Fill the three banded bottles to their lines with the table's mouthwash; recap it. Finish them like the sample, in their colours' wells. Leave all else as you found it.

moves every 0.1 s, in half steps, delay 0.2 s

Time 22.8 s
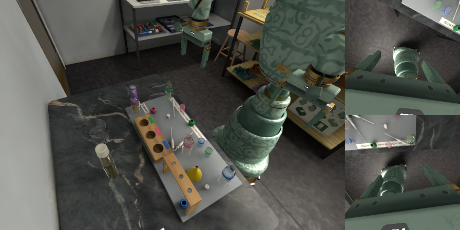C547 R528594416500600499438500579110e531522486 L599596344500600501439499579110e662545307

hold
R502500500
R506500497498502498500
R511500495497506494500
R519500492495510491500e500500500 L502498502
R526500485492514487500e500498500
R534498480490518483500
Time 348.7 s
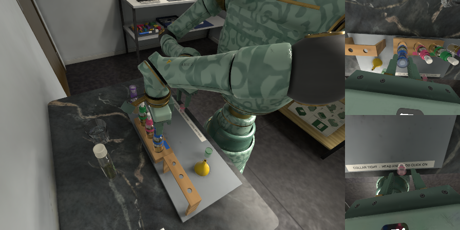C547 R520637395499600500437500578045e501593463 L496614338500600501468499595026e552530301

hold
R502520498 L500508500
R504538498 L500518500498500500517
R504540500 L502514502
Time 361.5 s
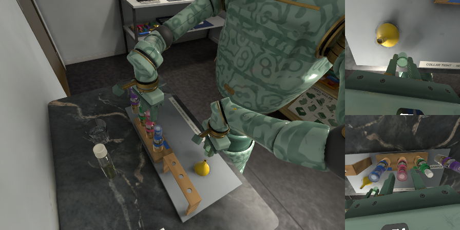C547 R487611354499600499437500578043e492573425 L544641337500600500468500595026e572546281

R494476605e467486600 L460398523
R494488609e476492605 L452404524
R496494609e486496606 L443412529
R494500609e496498607 L430430536
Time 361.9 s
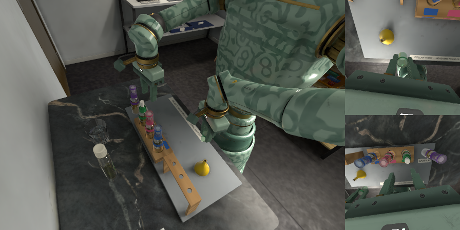C547 R486603373499600499437500578043e486570446 L536620341500600500468500595026e568531285

R495504611e506498608 L414454542
R494508609e515500609 L407478547
R494516607e526506608 L403492547
R495522595e533510595 L401500548
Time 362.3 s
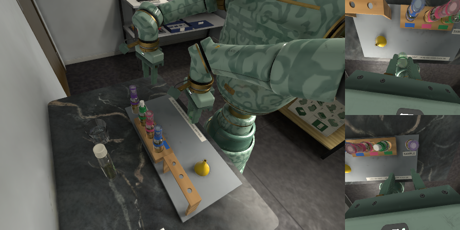C547 R485604396499600499437500578043e487570469 L520607349501600500468501595026e557525296

R497522577e531508575 L401500550
R500516550e522506548 L401502548
R501508522 L401502546
L410502543
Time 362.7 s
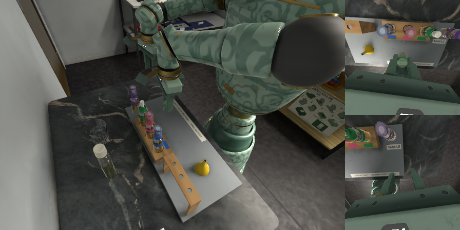C547 R484608415499600499437500578043e493572485 L499606360501600500468501595026e545529312

L427502534
L452500522
hold
L496502498500500502500
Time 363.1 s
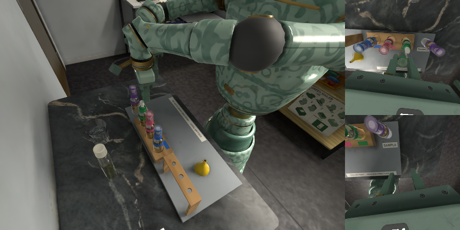C547 R484609416499600500437500578043e494572486 L481606369501600500469500595026e538535328

hold
hold
L502500500
hold
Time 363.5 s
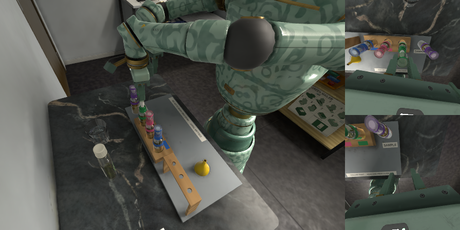C547 R484608416499600500437500578043e494572486 L480606369500600500468500595026e538536329

hold
hold
hold
hold
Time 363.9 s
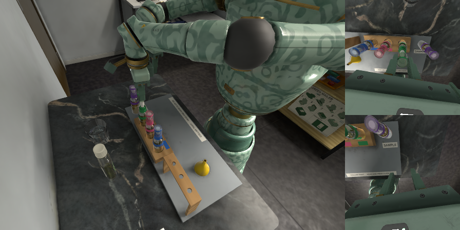C547 R484608416499600500437500578043e494572486 L480606369500600500469500595026e538536328

hold
hold
hold
hold
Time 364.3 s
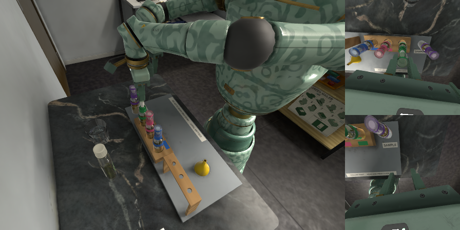C547 R484608416499600500437500578043e494572486 L480606369500600500468500595026e538536328

hold
hold
hold
hold
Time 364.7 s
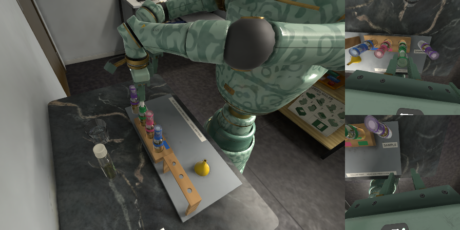C547 R484608416499600500437500578043e494572486 L480606369500600500468500595026e538536328

hold
L500510500
L500522500
L500534500
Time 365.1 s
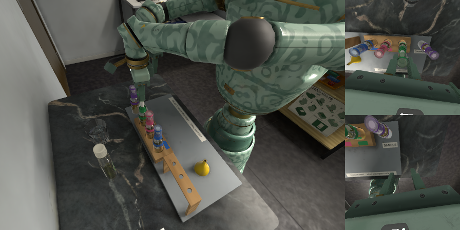C547 R484608416499600500437500578043e494572486 L480607369500600500468500595026e538536329

L502540500
L502536500
L500524500
L500510500
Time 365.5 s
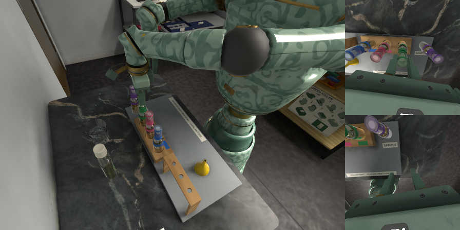C547 R484609416499600500437500578043e494572486 L480614369500600500469500595026e538541329

hold
hold
hold
hold
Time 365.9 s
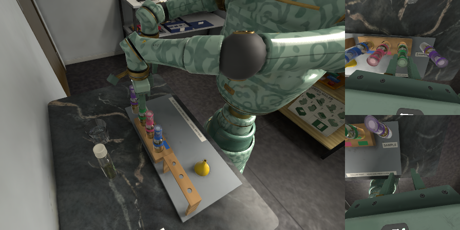C547 R484608416499600500437500578043e494572486 L480616369500600500469500595026e538542330

hold
L502502500
L502510500
L500518500
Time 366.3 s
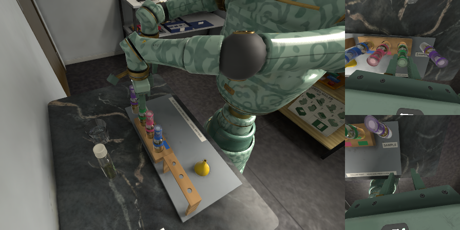C547 R484608416499600500437500578043e494572486 L480616369500600500469500595026e538542329

L500526502
L502534500
L502534500
hold
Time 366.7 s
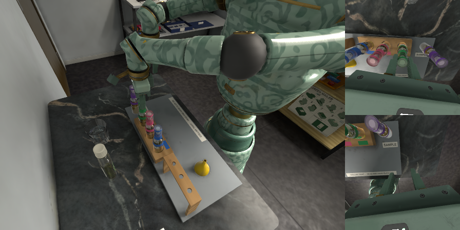C547 R484608416499600500437500578043e494572486 L480617369499600500468500595026e538543330

L502514500
L502500500
L500486500
L502476500
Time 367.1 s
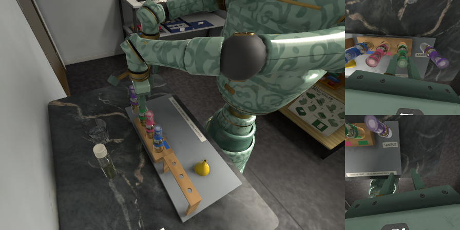C547 R484609416499600500437500578043e494573486 L480617369500600500468500595026e538543330

L502478502
hold
hold
hold
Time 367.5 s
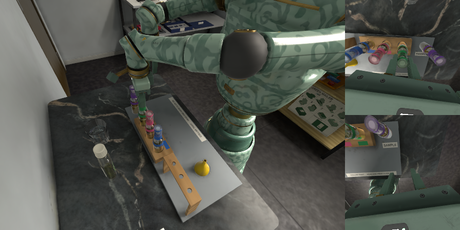C547 R484608416499600500437500578043e494572486 L480614369500600500469500595026e538541329

hold
hold
hold
hold
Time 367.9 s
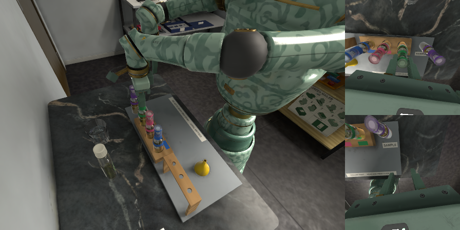C547 R484608416499600500437500578043e494572486 L480614369500600500469500595026e538541329

hold
hold
hold
hold
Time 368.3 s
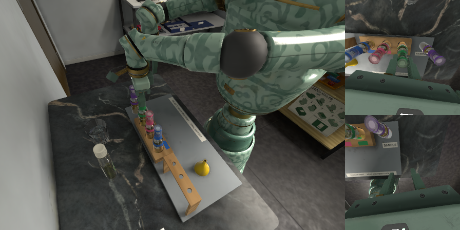C547 R484608416499600500437500578043e494572486 L480614369500600500469500595026e538541329

hold
hold
hold
hold
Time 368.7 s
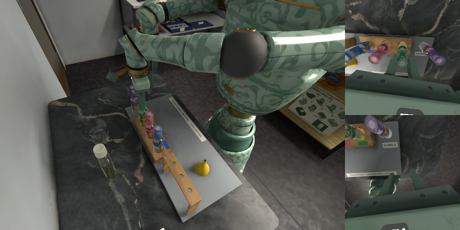C547 R484608416499600500437500578043e494572486 L480614369500600500469500595026e538541329

hold
hold
L502510500
L502520500500500500517
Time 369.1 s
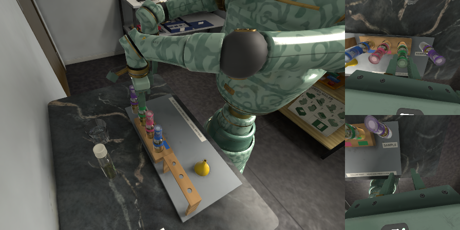C547 R484608416499600500437500578043e494572486 L480614369500600500469500595026e538541329

L500516500
hold
hold
L502494502
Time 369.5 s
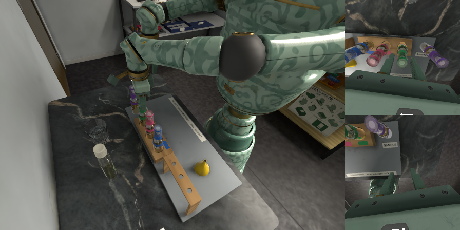C547 R484608416499600500437500578043e494572486 L480617369500600500468500595043e538543330

L504472500
L511448493500500500527e508456479
L537440476
L564446460
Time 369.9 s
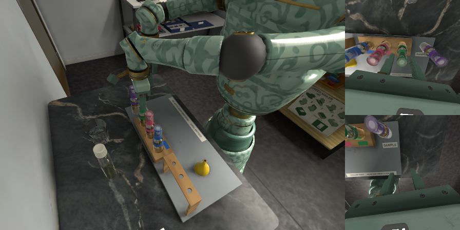C547 R484609416499600500437500578043e494572486 L480613369500600500469500595043e538538328

L581464448
L588480444
L592492443
L592498443
